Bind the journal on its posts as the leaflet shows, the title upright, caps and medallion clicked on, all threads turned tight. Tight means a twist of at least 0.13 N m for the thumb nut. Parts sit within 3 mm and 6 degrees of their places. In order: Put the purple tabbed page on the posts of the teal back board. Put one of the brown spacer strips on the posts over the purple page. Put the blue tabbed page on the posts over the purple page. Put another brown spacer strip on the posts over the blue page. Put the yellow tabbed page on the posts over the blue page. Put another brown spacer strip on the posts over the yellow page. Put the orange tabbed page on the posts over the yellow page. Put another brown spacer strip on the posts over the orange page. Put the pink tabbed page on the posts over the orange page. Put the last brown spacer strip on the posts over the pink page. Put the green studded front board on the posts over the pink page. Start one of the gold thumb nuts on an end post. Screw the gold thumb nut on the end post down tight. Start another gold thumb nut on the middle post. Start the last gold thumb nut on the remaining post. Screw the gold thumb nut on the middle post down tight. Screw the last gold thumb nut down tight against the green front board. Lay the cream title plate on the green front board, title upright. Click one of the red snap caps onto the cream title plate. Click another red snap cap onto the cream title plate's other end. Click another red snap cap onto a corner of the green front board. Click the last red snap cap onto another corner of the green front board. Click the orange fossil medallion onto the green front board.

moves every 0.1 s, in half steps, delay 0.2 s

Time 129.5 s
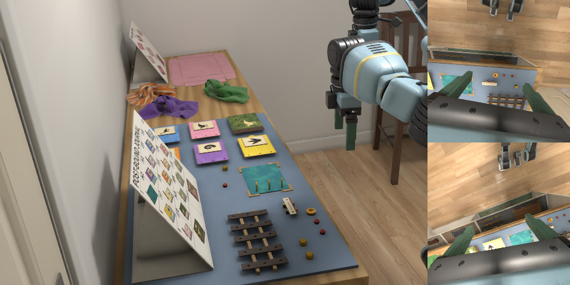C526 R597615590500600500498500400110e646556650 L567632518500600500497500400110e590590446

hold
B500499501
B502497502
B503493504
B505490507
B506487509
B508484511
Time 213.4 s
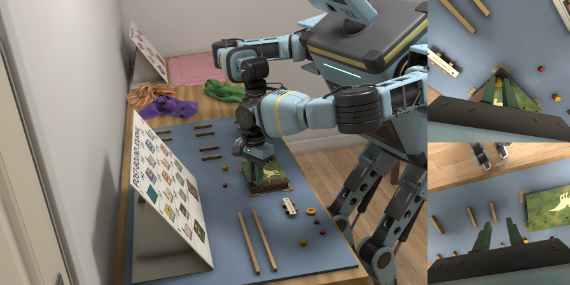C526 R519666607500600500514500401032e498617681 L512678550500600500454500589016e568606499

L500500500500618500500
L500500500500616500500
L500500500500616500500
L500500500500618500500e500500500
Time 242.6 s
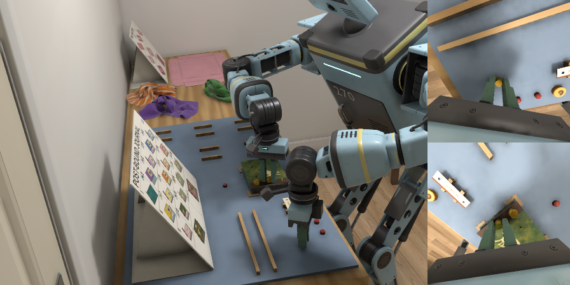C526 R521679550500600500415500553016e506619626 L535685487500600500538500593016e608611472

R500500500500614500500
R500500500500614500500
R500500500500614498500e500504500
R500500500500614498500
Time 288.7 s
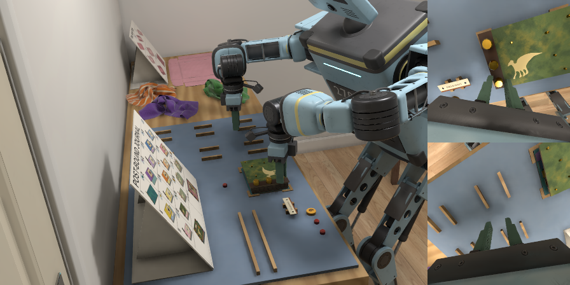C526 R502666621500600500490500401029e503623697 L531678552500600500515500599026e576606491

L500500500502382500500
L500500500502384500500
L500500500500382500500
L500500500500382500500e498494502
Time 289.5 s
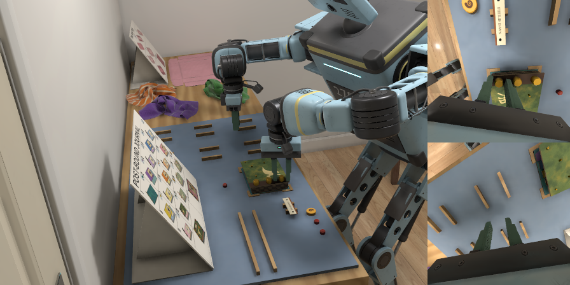C526 R502666621500600500490500401029e503623697 L531678552500600500400500495026e575605491

L500500500500496500500
hold
L500500500500506500483
L500500500500544500500
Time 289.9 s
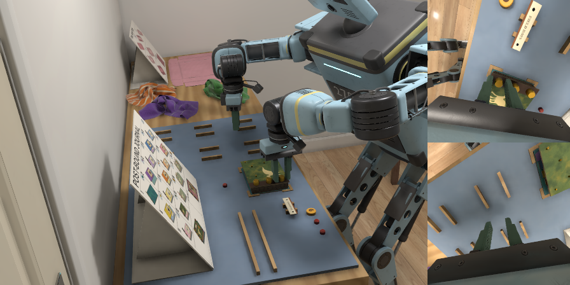C526 R502666621500600500490500401029e503623697 L531678552500600500404500473026e575606491

L500500500500590500500e500496500
L500500500500612500500
L500500500498618500500
L500500500498618500500e498500502
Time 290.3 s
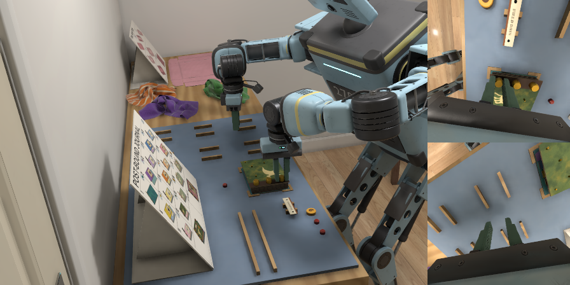C526 R502666621500600500490500401029e503623697 L531678552500600500402499518016e576605491

L500500500498618500500
L500500500500618500500
L500500500500616498500e500498500
L500500500498616498500
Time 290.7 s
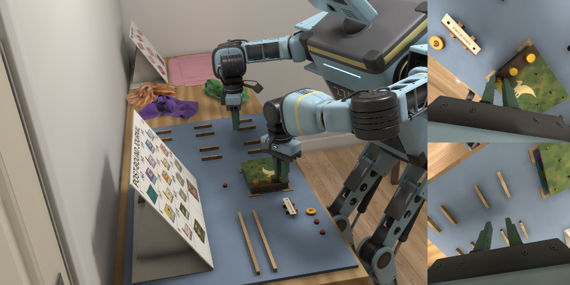C526 R502666621500600500490500401029e503623697 L531678552499600500452500588016e576606491

L500500500498618500500
L500500500500618500500e500500500
L500500500500616500500
L500500500498618500500
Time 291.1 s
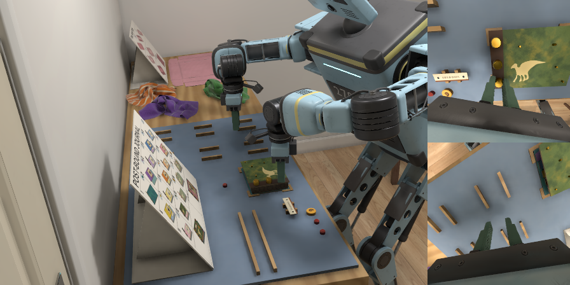C526 R502666621500600500490500401029e503623697 L531678553500600500538500593016e575606491

L500500500498618500500e500498500
L500500500500618500500
L500500498500614500500
L500500498498586500500
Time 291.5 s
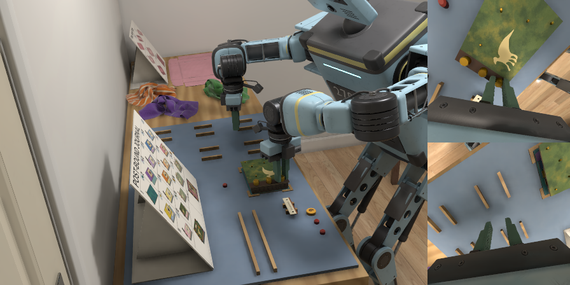C526 R502666621500600500490500401029e503623697 L531678553499600500596500529016e576606491

L500500500498556500500e498494502
L500500500498542500500
L500500500500538500500
L500500500500538500500
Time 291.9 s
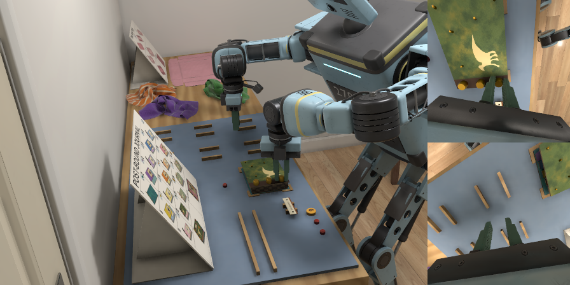C526 R502666621500600500490500401029e503623697 L531678553499600500596501471016e575606491

L500500500500540500500
L500500500500564500500
L500500500498596500500e500498500
L500500500498614500500
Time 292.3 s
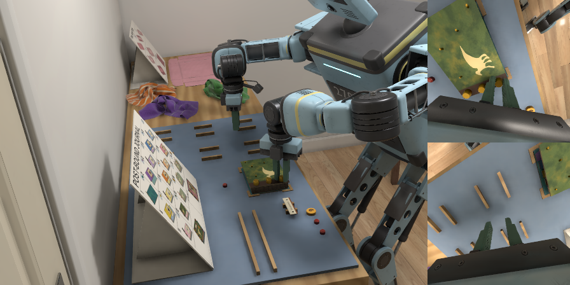C526 R502666621500600500490500401029e503623697 L531678553499600500582501442016e576606491

L500500500498616498500
L500500500498616498500e498496502
L500500500500618500500
L500502500500618500500
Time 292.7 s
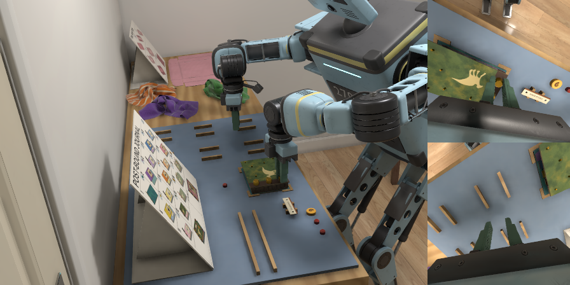C526 R502666621500600500490500401029e503623697 L531678552499600500511500401016e576606491

R500500500 L500500500498610500510e498498502
L500500500498540500500
L500500500500450500500
L500500500502400500500
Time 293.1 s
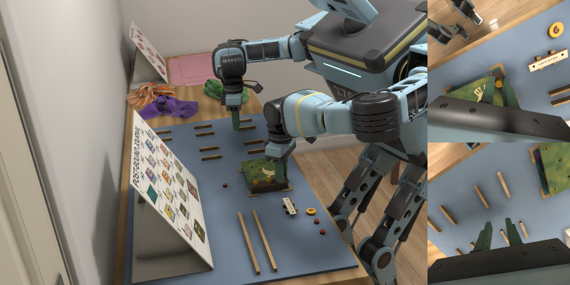C526 R502666621500600500490500401029e503623697 L531678552499600500440500420024e576606491

L500500500500388500500e498494502
L500500500500388500500
L498500500500390500500
L500500500502390500500
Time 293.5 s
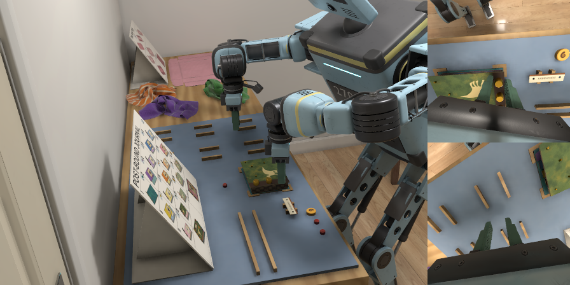C526 R502666621500600500490500401029e503622697 L531678552500600500504500400026e575606491

L500500500502388502500e500498500
L500500500500388502500
L500500500500388500500
L500498500502390500500e500494502
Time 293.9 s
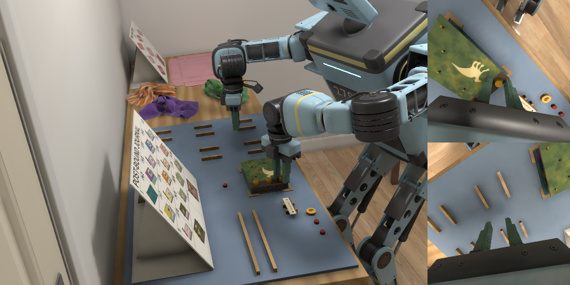C526 R502666621500600500490500401029e503623697 L531678552499600500570501428026e576606491

L500500500502390500500
L500500500500388500500
L502502500500388500500
L500500500500390502500e498498502
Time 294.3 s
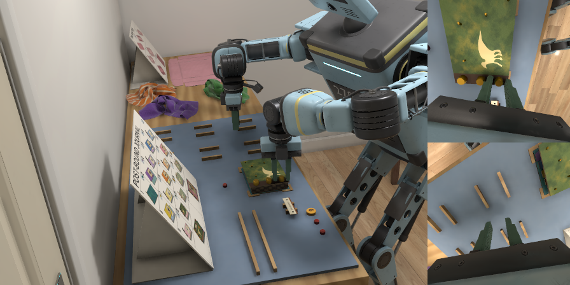C526 R502666621500600500490500401029e504622697 L531678552500600500599500515026e575606491

L500500500500390502500
L500500500502388500500
L500498500502388500500e500500500
L500500500500388500500
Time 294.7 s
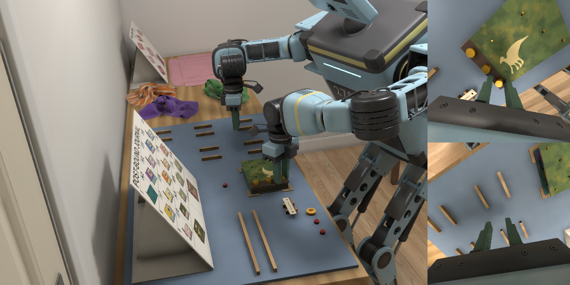C526 R502666621500600500490500401029e503623697 L531678552499600500563501577026e575606491

L500500502500390500500
L500500500500390502500e500496500
L500500498500388500500
L500500500502388500500
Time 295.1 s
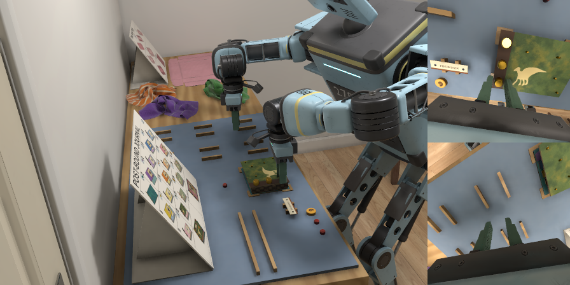C526 R502666621500600500490500401029e503623697 L531678553500600500474500597026e575606491

L500500502502396500483e500498500
L500500500500464500500
L498500500498552500500
L500500500498600500500
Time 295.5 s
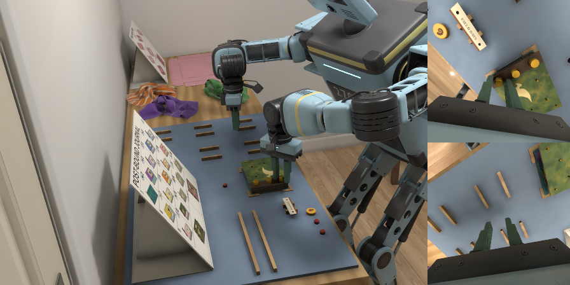C526 R502666621500600500490500401029e503623697 L531678553500600501415499553019e575605491

L500500500500612500500e500496502
L500500500500612500500
L500500500500612500500
L500500500500612500500
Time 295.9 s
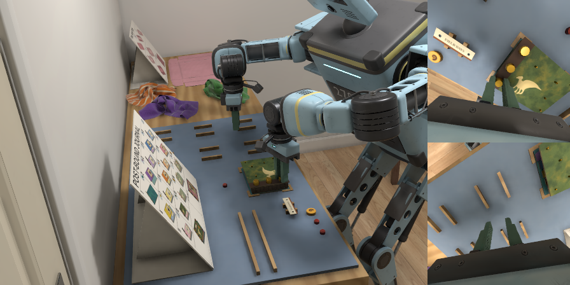C526 R502666621500600500490500401029e504622697 L531678552500600500471500596016e576605491

L500500500498612500500
L500500500498610500500e496496504
L500500500498610500500
L500500500500612500500
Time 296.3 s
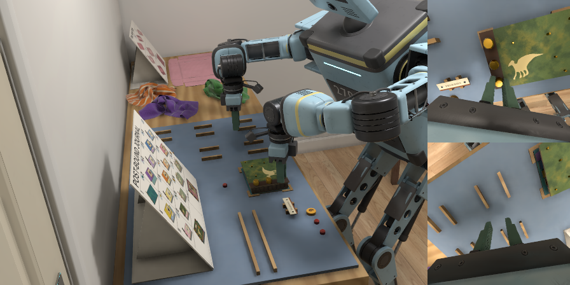C526 R502666621500600500490500401029e504622697 L531678552499600500552500585016e576606491

L500500500500612500500
L500500500498612500500e498494502
L500500500498612500500
L500500500498610500500
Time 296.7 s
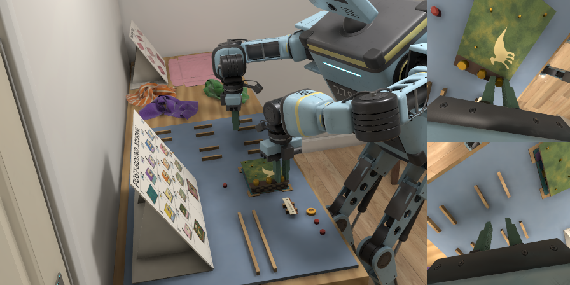C526 R502666621500600500490500401029e503622697 L531678552499600500598501518016e576606491

L500500500500610498500
L500500500500612498500
L500500500498612500500e498496502
L500500500498612500500
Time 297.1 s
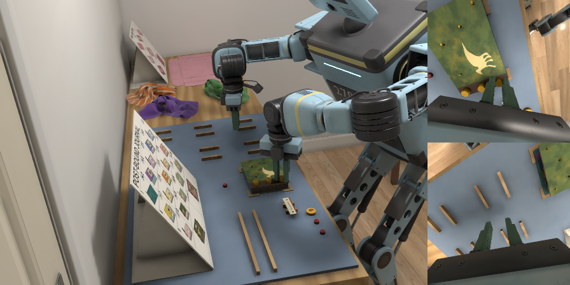C526 R502666621500600500490500401029e503622697 L531678552500600501579501439016e576607491

L500500500498610500500
L500500500500456500500
L500500500502410500500
hold
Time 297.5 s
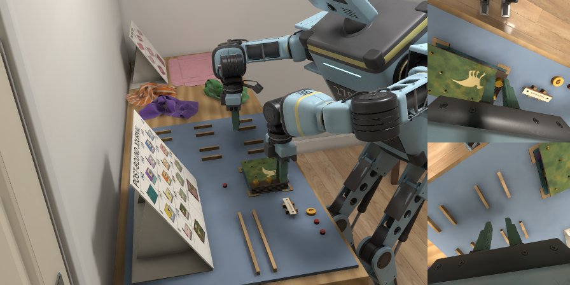C526 R502666621500600500490500401029e503622697 L531678552499600500518500402017e576607491

hold
hold
L500500500500512500500
L500500500500524500500e498494502
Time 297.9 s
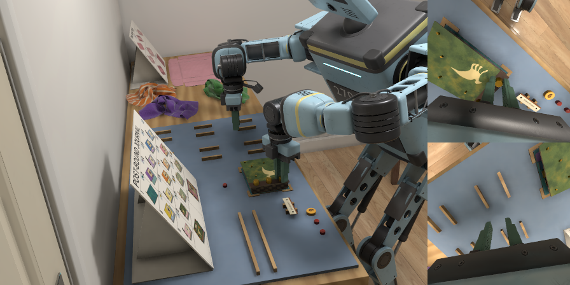C526 R502666621500600500490500401029e503622697 L531678553499600501554501416016e576607491

L500500500500524500500
L500500500500520500500
L500500500500512500500
hold
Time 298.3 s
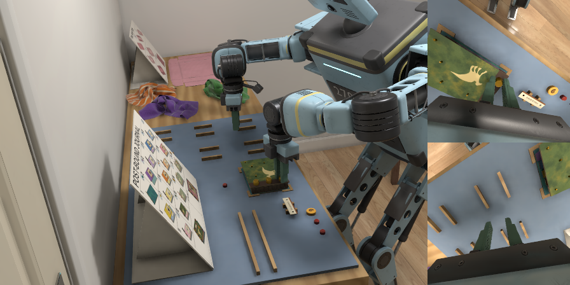C526 R502666621500600500490500401029e503623697 L531678552499600501544501410016e576606491

hold
L500500500500502500510
hold
hold
